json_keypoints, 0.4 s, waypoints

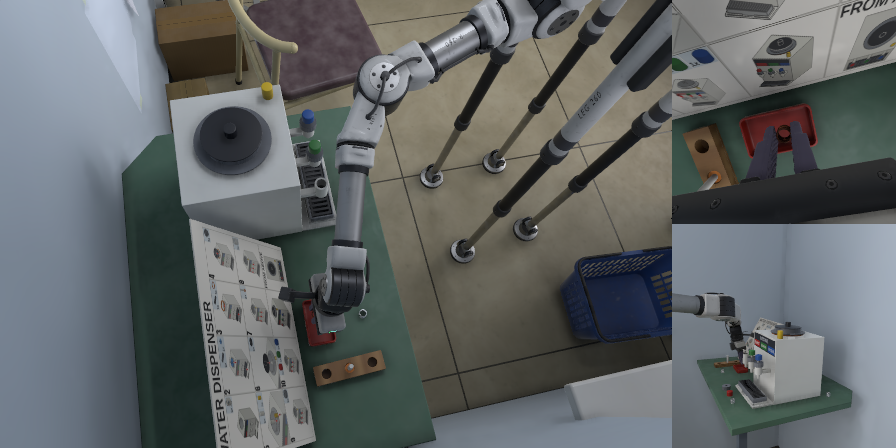R 800 374 56, 20 -3 -98, -12 -99 1, 17. Base. Camera 868 558 1121, -15 -32 -94, -95 30 5
{"arm": {"points": [775.7, 377.6, 173.7, 802.0, 392.1, 56.1, 797.6, 355.3, 56.4]}, "base": [0.0, 0.0, 0.000]}

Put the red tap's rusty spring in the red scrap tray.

{"arm": {"points": [778.4, 370.4, 151.5, 804.2, 381.4, 33.9, 800.8, 351.8, 34.1]}, "base": [-0.1, -0.1, 0.000]}
